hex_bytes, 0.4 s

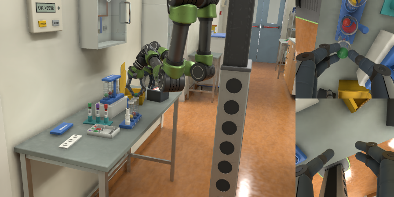R 12 453 1753, 1 99 13, 60 -11 79, 39, tips 0 -28 145, 12 27 146, -12 27 146. L -56 443 1586, 0 100 0, -99 0 11, 13, tips 0 14 145, 12 -16 146, -12 -16 146. Base. Camera 593, 1 28 96, 100 -3 0

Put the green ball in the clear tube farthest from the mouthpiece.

800800800800800800B1C800800800800800800800800800800800800800800800D8F80087F81C80079181A80079181A800800800
